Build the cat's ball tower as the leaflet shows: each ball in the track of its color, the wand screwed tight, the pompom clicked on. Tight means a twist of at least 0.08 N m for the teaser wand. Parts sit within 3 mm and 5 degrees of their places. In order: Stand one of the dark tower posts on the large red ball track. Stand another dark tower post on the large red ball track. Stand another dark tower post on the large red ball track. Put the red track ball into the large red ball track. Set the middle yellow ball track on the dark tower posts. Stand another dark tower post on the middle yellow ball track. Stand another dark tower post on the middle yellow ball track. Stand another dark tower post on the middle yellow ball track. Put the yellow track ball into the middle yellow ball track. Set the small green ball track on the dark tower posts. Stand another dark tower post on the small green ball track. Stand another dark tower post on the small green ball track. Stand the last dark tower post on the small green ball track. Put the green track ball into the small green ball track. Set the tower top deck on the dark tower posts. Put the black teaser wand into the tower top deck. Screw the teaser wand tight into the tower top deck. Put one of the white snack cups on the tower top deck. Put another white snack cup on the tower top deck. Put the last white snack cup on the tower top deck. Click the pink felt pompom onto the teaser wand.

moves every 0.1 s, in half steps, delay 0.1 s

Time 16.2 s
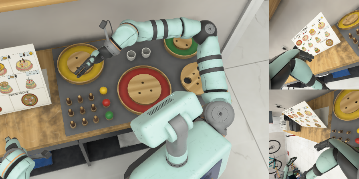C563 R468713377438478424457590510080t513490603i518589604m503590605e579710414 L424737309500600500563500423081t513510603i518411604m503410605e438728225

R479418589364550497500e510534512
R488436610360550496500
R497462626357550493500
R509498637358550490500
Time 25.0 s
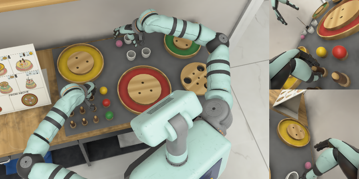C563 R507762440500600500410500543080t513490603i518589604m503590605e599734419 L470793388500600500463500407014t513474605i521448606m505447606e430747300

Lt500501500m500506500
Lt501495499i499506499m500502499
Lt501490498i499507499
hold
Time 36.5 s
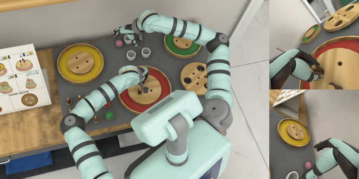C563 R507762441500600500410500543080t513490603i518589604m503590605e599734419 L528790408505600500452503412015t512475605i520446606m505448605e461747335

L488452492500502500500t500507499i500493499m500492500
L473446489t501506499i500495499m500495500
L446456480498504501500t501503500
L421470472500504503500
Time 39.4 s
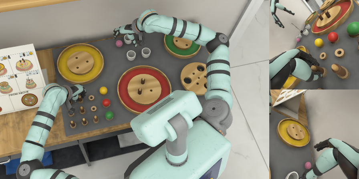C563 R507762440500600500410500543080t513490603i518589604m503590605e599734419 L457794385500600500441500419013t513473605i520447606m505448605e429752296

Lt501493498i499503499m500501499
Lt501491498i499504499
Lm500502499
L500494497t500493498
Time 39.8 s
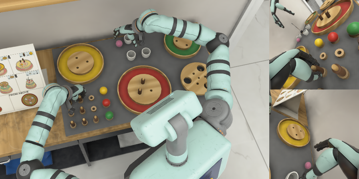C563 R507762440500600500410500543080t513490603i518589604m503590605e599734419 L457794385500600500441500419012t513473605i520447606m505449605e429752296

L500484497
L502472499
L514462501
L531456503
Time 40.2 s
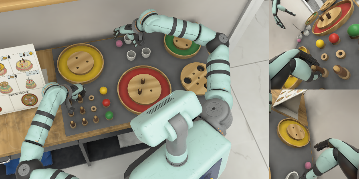C563 R507762440500600500410500543080t513490603i518589604m503590605e599734419 L457791385500600500441500419012t512472604i520447606m505449605e429751296

L555454506i499505498e505470525
L576456509
L591458512t501493498m500503498
L601458514t501492498m500504498
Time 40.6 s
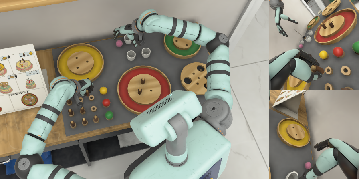C563 R507762440500600500410500543080t513490603i518589604m503590605e599734419 L469782387500600500442500419012t512472604i520448605m505449605e430744300

L604464514t502491498
L605472513m500503499
L607478514
L607484514
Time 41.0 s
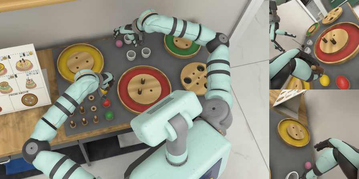C563 R507762440500600500410500543080t513490603i518589604m503590605e599734419 L491775390500600500442499419011t513472605i520447605m505449605e436739312

L608492513
L608498513
L607506514
L603514513
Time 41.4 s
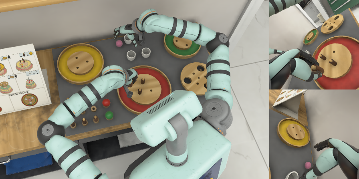C563 R507762440500600500410500543080t513490603i518589604m503590605e599734419 L516773394500600499441499419011t513472605i520447605m505449605e448735326

L584530510
L566544507
L539548503
L518540500
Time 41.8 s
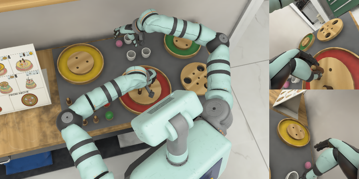C563 R507762440500600500410500543080t513490603i518589604m503590605e599734419 L535780397499600499441499419011t513472605i520447605m505449605e461737336

L506524498
hold
hold
Lt500492498i499506499
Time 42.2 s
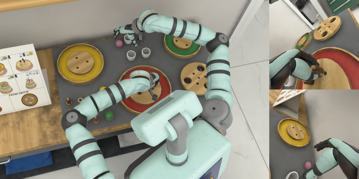C563 R507762440500600500410500543080t513490603i518589604m503590605e599734419 L538786398500600500441500419011t513472605i520447605m505449605e463742337

hold
L497504497499500498500
L497510497497500497500
L497512497
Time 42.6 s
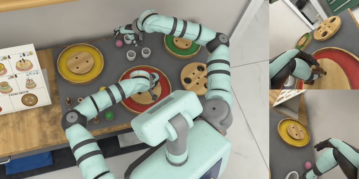C563 R507762440500600500410500543080t513490603i518589604m503590605e599734419 L537787398500600499441500419011t512472605i520448606m505449605e463742337

L500512497
L500510497
L500510497
L500506497
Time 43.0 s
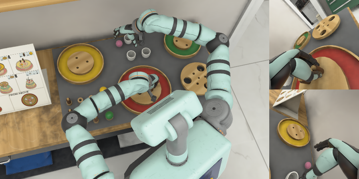C563 R507762440500600500410500543080t513490603i518589604m503590605e599734419 L537790398501600499441500419011t512472605i520448606m505449605e463744336

hold
hold
L499496498t500495498i500503499m500501499
Lt500501500i500501500m500501500
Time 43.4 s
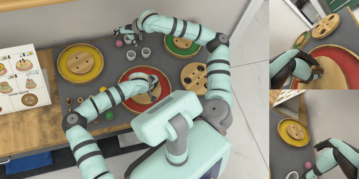C563 R507762440500600500410500543080t513490603i518589604m503590605e599734419 L537791397501600499441500419011t512472605i520448606m505449605e463745336

L500494497i500499500m500499500
L499490496t500501500i500498500m500498500
L499478496t500502500i500497500m500497500
L499464496t500503500i500497500m500497500
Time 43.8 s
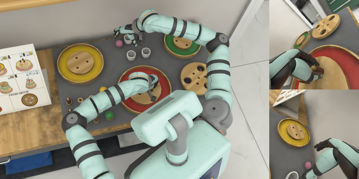C563 R507762441500600500410500543080t513490603i518589604m503590605e599734419 L537790397501600499441500419015t512474605i520446606m505448605e463745336

L493454495t500508500i499493500m500492500
L482448491502502499500t501512499i500488499m500487500
L457456484t501514499i500487499m500485500
L432468476501502502500m500490500
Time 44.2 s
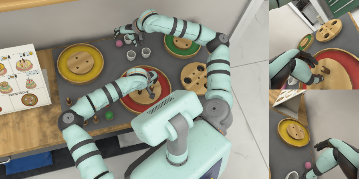C563 R507762441500600500410500543080t513490603i518589604m503590605e599734419 L534780397502600499441501419033t513483605i520437606m505437605e460739335

L417480471500504503500t500506500
L410492469498504501500m500499500
L408500468500504500500
L408504468500504500500
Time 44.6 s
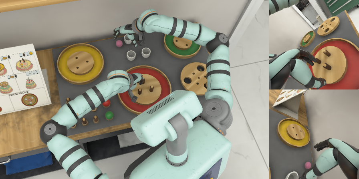C563 R507762440500600500410500543080t513490603i518589604m503590605e599734419 L516777391501600500439501421048t513491604i520430605m505430605e447738325

L408510468498504501500
L410516469500504503500
L421520472
L434522478498502501500
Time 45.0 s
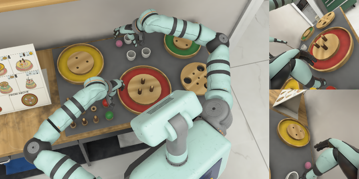C563 R507762440500600500410500543080t513490603i518589604m503590605e599734419 L496781384500600501437501423049t513491604i520430605m505430605e436741311

L455526484498502501500
L475528489
L488516495
hold
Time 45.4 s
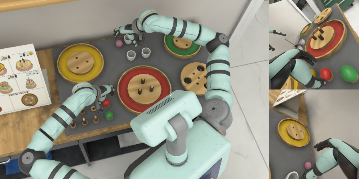C563 R507762440500600500410500543080t513490603i518589604m503590605e599734419 L487787382500600500436500423049t513491604i520430605m505430605e431745303

hold
L503498497
L503500497t500496500i500503500m500503500
L500512497t500494500i500505500m500505500
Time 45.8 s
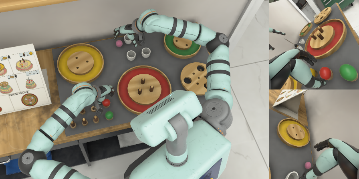C563 R507762440500600500410500543080t513490603i518589604m503590605e599734419 L487787382500600500436500423048t513491604i520430605m505430605e431746303

L499526498i500505500
L500534497t500495500i500505500m500505500
L500530497t500496500i500505500m500505500
L502516499t500496500i500504500m500505500
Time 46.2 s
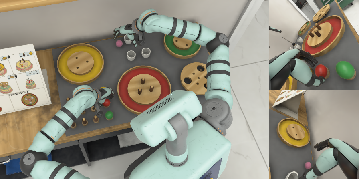C563 R507762440500600500410500543080t513490603i518589604m503590605e599734419 L487793382500600500436500423036t513485604i520436605m505436605e432749303

Lt500496500i500504500m500505500
L500498497t500496500i500499500m500505500
Lt500499500i500499500m501500500
Lt500496499i500502500m500501499
Lt500495499m500502499
Lt500497499
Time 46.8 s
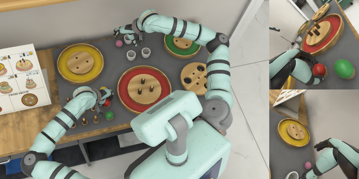C563 R507762440500600500410500543080t513490603i518589604m503590605e599734419 L487795382500600500436500423031t513482604i520438605m505440605e432751303

L500496497t500496500
L500486497t500495499i499503499m500503499
L503472497500502500500
L515466496500506500500t501494499m500504499
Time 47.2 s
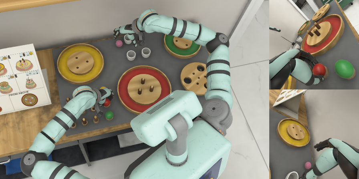C563 R507762440500600500410500543080t513490603i518589604m503590605e599734419 L487793382500600500436500423030t513482604i520439605m505440605e432750303

L529466494500510500500i500503500
L552474493500516500500
L573484490500522500500
L589490487500526500500
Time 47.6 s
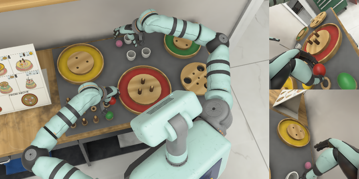C563 R507762440500600500410500543080t513490603i518589604m503590605e599734419 L495787381500600500429500430030t513482604i520439605m505441605e433747306

L598492485502528499500
L601494486502530499500
L598496485500530500500
L593498486500528500500
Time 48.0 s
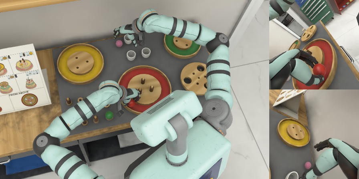C563 R507762440500600500410500543080t513490603i518589604m503590605e599734419 L517786378499600500415500448030t513482604i520439605m505441605e441747317

L586502487500526497500
L569514489500520497500t500493499
L548524491500514500500i499504499
L525528495500508500500
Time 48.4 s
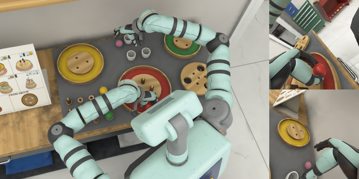C563 R507762441500600500410500543080t513490603i518589604m503590605e599734419 L534789376500600500407500463029t513482604i520439605m505441605e451749328

L507524496
L499514496
hold
hold
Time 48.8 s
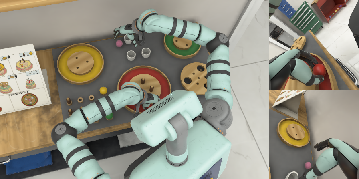C563 R507762440500600500410500543080t513490603i518589604m503590605e599734419 L536794376500600500406500465029t513482604i520440605m505441605e453753329

Lt500492499
hold
hold
hold
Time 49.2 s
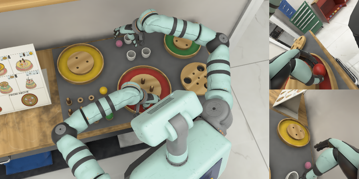C563 R507762440500600500410500543080t513490603i518589604m503590605e599734419 L536794376500600500406500465029t513482605i520440605m505441605e453753329

L499498498
hold
hold
R481510503505486496500t500502501i500498501m500497500 Lt500494499i500503500
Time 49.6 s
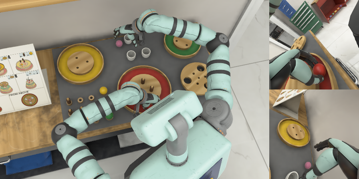C563 R507762440500600500410500543080t513490603i518589604m503590605e599734419 L536794376500600500406500465029t513482605i520439605m505441605e453753329

R462522508510472494500t500508501i500492501m500492500 L500496497t500498500i500501500m500501500
R457526511512468492500t500511501i500489501m500488500 L499494498t500501500i500499500m500499500
R458526509512466492500t500512500i500488500m500488500 L500492497t500501500i500499500m500499500
R460526508513466494500t500512500i500489500m500488500 L500478497t500502500i500498500m500498500
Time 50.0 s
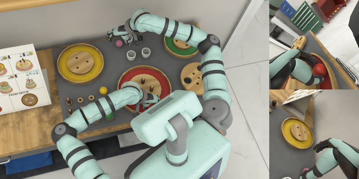C563 R499767443504600507403503524069t513498605i518579606m503580605e592738420 L536793376500600500406500465031t513483605i520439605m505440605e453753329

R460526508515466496500t500512500i500489500m500488500 L497464497t500502500i500497500m500497500
R460526508515466496500t500514500i500488500m500488500 L486462502501496502500t500506500i500494500m500494500
R459526511515468496500t500513500i500489500m500488500 L468464509504492502500i500496500m500494500
R459526511514468498500t500504500i500498500m500499500 L443472519504486502500i500497500
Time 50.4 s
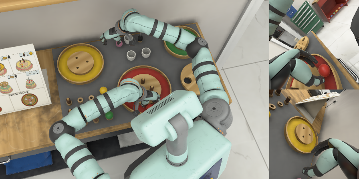C563 R490774446505598518400506498040t513513605i518566605m504566605e581743419 L533787377499600501407499463039t512487605i520434605m505435605e452748329

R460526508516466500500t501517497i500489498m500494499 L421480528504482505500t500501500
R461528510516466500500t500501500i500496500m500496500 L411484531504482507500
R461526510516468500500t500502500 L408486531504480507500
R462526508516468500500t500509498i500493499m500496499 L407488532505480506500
